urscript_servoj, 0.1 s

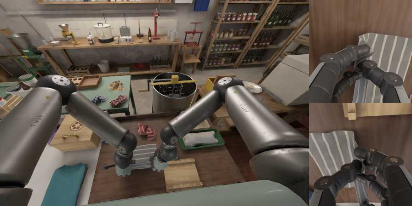R joints 86 19 -124 130 -51 -30 11, 289 -35 102, 4 20 -98, -100 0 -4, 0, tips 0 -6 145, 23 -1 144, 0 11 148, -23 -3 144. L joints 94 10 -132 131 -66 -20 30, 285 144 105, 3 18 -98, 100 5 4, 0, tips 0 2 145, 23 4 144, 0 -13 149, -23 1 144. Torso joints 853. Base. Camera 135 -9 780, 68 -8 -73, -11 -99 0
servoj([1.5039, 0.3240, -2.1724, 2.2671, -0.8959, -0.5296, 0.1837]) # right
rq_move(255) # right
set_thumb([0.000, -0.006, 0.145]) # right
set_index([0.023, -0.001, 0.144]) # right
set_middle([0.000, 0.011, 0.148]) # right
set_ring([-0.023, -0.003, 0.144]) # right
servoj([1.6324, 0.1667, -2.3074, 2.2949, -1.1446, -0.3576, 0.5270]) # left
rq_move(255) # left
set_thumb([0.000, 0.002, 0.145]) # left
set_index([0.023, 0.004, 0.144]) # left
set_middle([0.000, -0.013, 0.149]) # left
set_ring([-0.023, 0.001, 0.144]) # left
set_torso([0.853])
set_base([0.000, 0.000, 0.0000])

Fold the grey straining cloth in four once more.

servoj([1.4642, 0.2961, -2.1955, 2.2760, -0.8977, -0.6048, 0.2079]) # right
set_thumb([0.000, 0.004, 0.140]) # right
set_index([0.023, 0.000, 0.144]) # right
set_middle([0.000, 0.000, 0.144]) # right
servoj([1.5986, 0.1211, -2.3410, 2.3070, -1.1377, -0.4167, 0.5886]) # left
set_thumb([0.000, -0.009, 0.140]) # left
set_middle([0.000, 0.001, 0.144]) # left
set_base([0.000, 0.000, -0.0002])
